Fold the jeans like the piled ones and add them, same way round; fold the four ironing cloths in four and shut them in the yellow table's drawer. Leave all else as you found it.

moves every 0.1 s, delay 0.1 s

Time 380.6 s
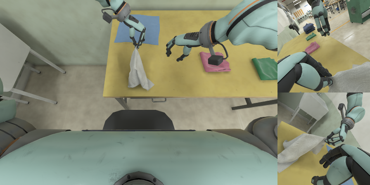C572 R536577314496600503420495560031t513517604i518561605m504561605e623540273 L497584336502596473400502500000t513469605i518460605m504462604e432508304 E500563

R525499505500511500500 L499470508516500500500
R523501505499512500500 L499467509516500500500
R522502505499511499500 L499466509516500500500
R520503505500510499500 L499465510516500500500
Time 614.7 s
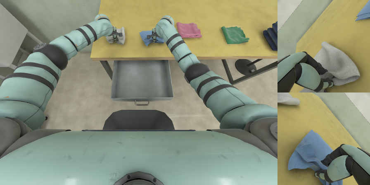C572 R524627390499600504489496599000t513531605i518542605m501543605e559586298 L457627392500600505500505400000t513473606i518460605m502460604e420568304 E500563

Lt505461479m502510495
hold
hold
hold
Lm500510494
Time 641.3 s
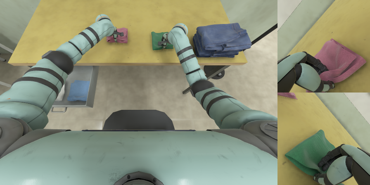C572 R541627378499600505495495600014t513524604i518551605m504551605e571599285 L458627392500600505505505400014t513476605i518450606m503449605e423574302 E500563

R501502501t500504500i500496500m500495500 L500501502t500492499i499507500m500505500
R501502501t500505500i500495500m500495500 L500501501m500505500
Rt500505500i500495500m500495500 Lt500498499i500506499m500505500
Rt500506500i500495500m500495500 Li500507498m500506500
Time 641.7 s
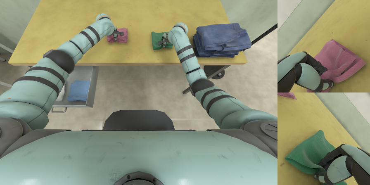C572 R541627379499600505495495600007t513527605i518547606m504547606e571598286 L458627393500600505504505400006t513474605i518456606m503455606e424574303 E500563

Rt500506500i500494500m500494500 Lm500506500
Rt500502499i500494498m500494499 Lt501490497m500502498
Rt500504499m500498499 Lt502476492i498511495m501506496
Rt501519494i498489496m500493496 Lt504465484i497518490m501509494
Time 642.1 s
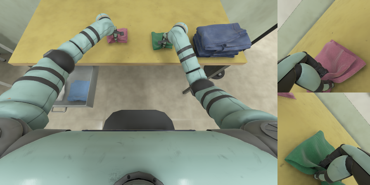C572 R541626379499600505495495600004t513526606i519542606m503543606e571598286 L458627393500600505504505400003t513474605i518460605m503458605e424574303 E500563

R501503499t503533486i497484492m501490494 Lt504463481i496521488m501510494
Rt505541479i497478488m501487493 Li494519489
Ri497477487 Li495521487
Lt505464481i496523487m501510495
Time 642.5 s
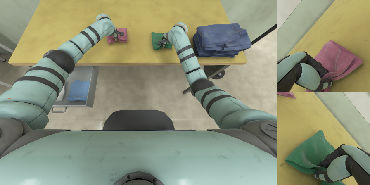C572 R541627379499600505495495600001t513528606i518542606m505542606e570598286 L458627393500600505504505400000t512472605i518459605m503460604e424574303 E500563

L499501500
hold
Ri497476486 Lt505463481i496523486
hold
R501499499500500499500 L500497499501499501500
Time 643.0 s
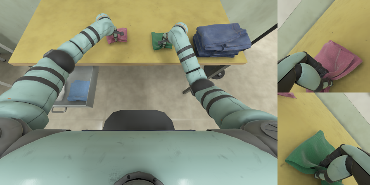C572 R540627379499600505495495600001t513529606i518543606m504542606e570598286 L458627393500600505504505400000t513471605i518459605m504460604e424574303 E500563

R501493499502500499500 L500491499503499501500
R500486499504500500500m501487492 L500485498505500500500
R500481497506500500500 L500481496507500500500
R500480496508500500500t505538479 L500480496508500501500
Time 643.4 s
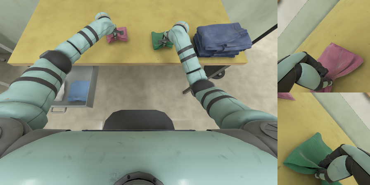C572 R540623378500600509495491599001t513529605i518543606m503543606e571598285 L458623392499600510505510401000t513471605i518458605m504460605e421574301 E500563

R499480496508501500500 L501480496509501500500
R499482497508501500500 L500482496509501500500
R499484498509500500500 L500485496508501500500
R499486498508500501500 L501486496507501500500
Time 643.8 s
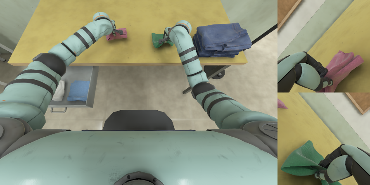C572 R540615378500598522496478598001t513529605i518543606m503543606e573600283 L458615392499597523504523403000t513471605i518458605m504460605e415574299 E500563

R499489497507501501500 L501489496506501500500
R499493497505501500500 L500492497505500500500
hold
R500498499
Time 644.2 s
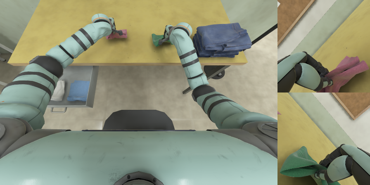C572 R540611377500595530497470595001t513530605i518544606m503543606e574602280 L458611391499595531504531405000t513470605i518458605m504460605e412576297 E500563

hold
hold
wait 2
R499492497501500500500 L501492497501500501500
R499486496503500500500 L502485495502501501500
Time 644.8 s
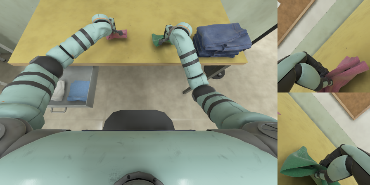C572 R540611377500595530497470595001t513530605i518544606m503543606e574602280 L458611391499595531503531405000t513470605i518458605m504460605e412576297 E500563

R498483495503501500500 L503482494503501500500
R498481494503501500500 L503481493504501500500e495495500
R497480494504501500500 L504479492504500500500e494494500
R497481493504501500500 L505479490503500500500
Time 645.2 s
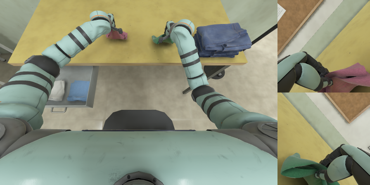C572 R539604375500594535498465594001t513530605i518544606m503543606e573602280 L459603389499593536502536407000t513470605i518458605m504460605e410574297 E500563

R496482491 L507481487503501500500
R495483489502500500500 L509483484503501500500
R494485487503500500500 L510486481
R493487486 L511488479501500500500
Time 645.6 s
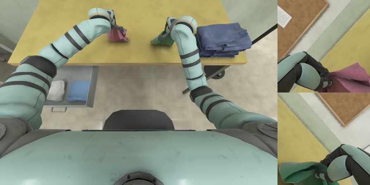C572 R537596372500592539499461592001t513530605i518544606m502543606e571603280 L463595383499592540501540408000t513470605i518458605m504460605e407574296 E500563

R493489486501500500500e497502498 L512489479
R493491486 L512490479501500500500
R493492486501500500500 L513492478
R493493486 L512494478501500500500
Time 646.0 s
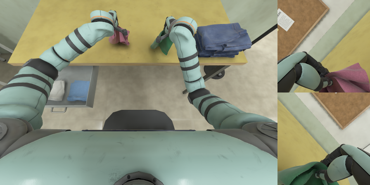C572 R534592366500591540499460591001t513530605i518544606m502543606e569605278 L468591374499591541501541409000t513470605i518458605m504460605e407576294 E500563

R493494487 L512494478
R494495487 L512495478e504505499
R494495487e499502498 L512496479e504504500
R494496488501501500500e503500499 L511496480
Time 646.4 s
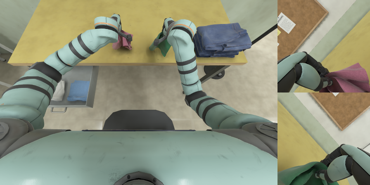C572 R531590360500591541499459591001t513530605i518544606m502543606e567607276 L473590365499591542501542409000t513470605i518458605m504460605e409579293 E500563

R494497489e503500499 L511497482
R495497489e502500499 L511498483
R495498490e500501499 L509498483
R496498492 L507498485
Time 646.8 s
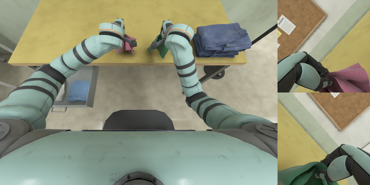C572 R528590356501591542500458591001t513530605i518544606m502543606e567607275 L478589357499591542501542409000t513470605i518458605m504460605e411582293 E500563

R497499495 L504498491
R499499497
L501499499
hold
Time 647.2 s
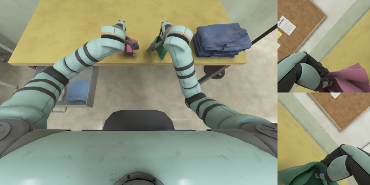C572 R527590354501591542499458591001t513530605i518544606m502543606e567608275 L479589354499591542501542409000t513470605i518458605m504460605e413584292 E500563

hold
L500498499
L500498499501500500500
hold
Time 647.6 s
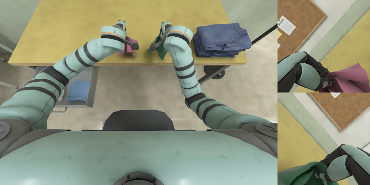C572 R527590354500591541499459591001t513530605i518544606m502543606e567608274 L480589355499591542501542409000t513470605i518458605m504460605e413584292 E500563

hold
hold
hold
B500501500
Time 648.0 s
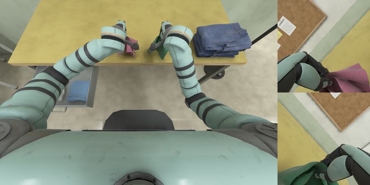C572 R527590354500591541499459591001t513530605i518544606m502543606e567608274 L480589355499591542501542409000t513470605i518458605m504460605e413584292 E500563

B500505500
B499512500
B498520500
B497528500
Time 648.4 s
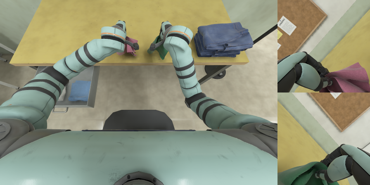C572 R527590354500591541500459591001t513530605i518544606m502543606e566608274 L479589354499591542501542409000t513470605i518458605m504460605e413584292 E500563

B497535500
B497541499
B496547499
B495552500
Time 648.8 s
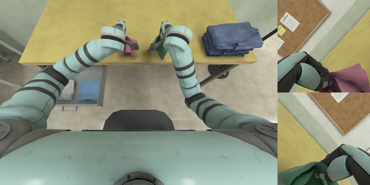C572 R527590354500591541499459591001t513530605i518544606m502543606e569608275 L479589355499591542501542409000t513470605i518458605m504460605e415584293 E500563

B495557500
B495561499
B495564499
B494567500
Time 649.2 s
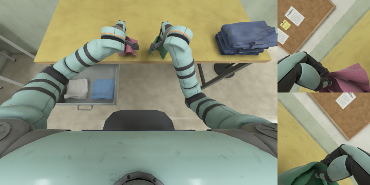C572 R527590354500591541499459591001t513530605i518544606m502543606e570608275 L479589355499591542501542409000t513470605i518458605m504460605e416584293 E500563

B494568500
B494569499
R500498499 B494570499
B494569500
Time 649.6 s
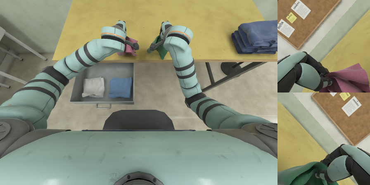C572 R527590354500591541499459591001t513530605i518544606m502543606e570608275 L479589355499591542501542409000t513470605i518458605m504460605e417584293 E500563

B495566500
B495564499
B495561499
B495556500
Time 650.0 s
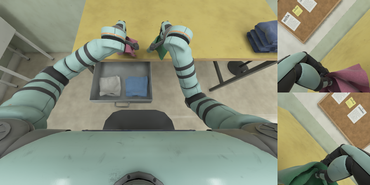C572 R527590354501591541499459591001t513530605i518544606m502543606e570608275 L480589355499591542501542409000t513470605i518458605m504460605e417584293 E500563

B495551500
B496546500
B497540500
B497533500
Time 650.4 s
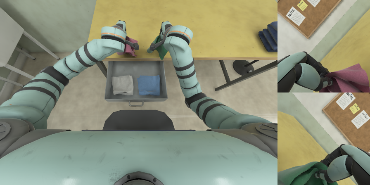C572 R528589354501591542499458591001t513530605i518544606m502543606e570608275 L480589355499591542501542409000t513470605i518458605m504460605e416584293 E500563

B498526499
B499519499
B499511500
hold
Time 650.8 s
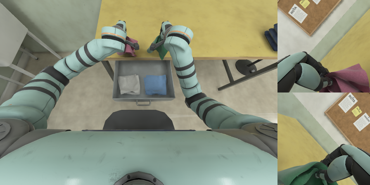C572 R528589354501591541499459591001t513530605i518544606m502543606e568608275 L480589355499591542501542409000t513470605i518458605m504460605e415584293 E500563

hold
hold
hold
hold
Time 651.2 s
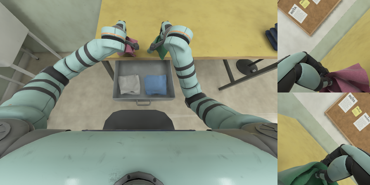C572 R527590354500591541499459591001t513530605i518544606m502543606e566608275 L479589355499591542501542409000t513470605i518458605m504460605e413584292 E500563

hold
hold
hold
hold
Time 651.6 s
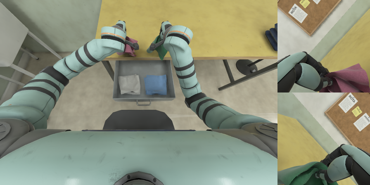C572 R527589354501591541499459591001t513530605i518544606m502543606e567608275 L480589355499591542501542409000t513470605i518458605m504460605e413584292 E500563

hold
hold
hold
hold
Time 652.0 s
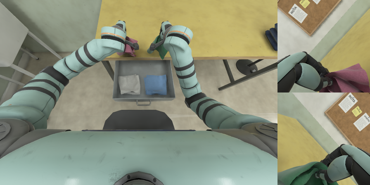C572 R527589354500591541499459591001t513530605i518544606m502543606e567608275 L480589355499591542501542409000t513470605i518458605m504460605e413584292 E500563

hold
hold
hold
hold
